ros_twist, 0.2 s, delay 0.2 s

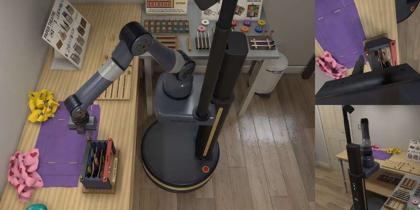R 457 332 218, 2 0 -100, -100 -6 -2, 23. Base. Camera 104 876 1293, 4 -56 -83, -100 -7 0

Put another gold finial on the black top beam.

twist: {linear: {x: 0.024, y: -0.260, z: 0.006}, angular: {x: 0.00, y: 0.00, z: 0.00}}
gripper: {position: 0.031}
cmd_vel: {linear: {x: 0.000, y: 0.000}, angular: {z: 0.00}}
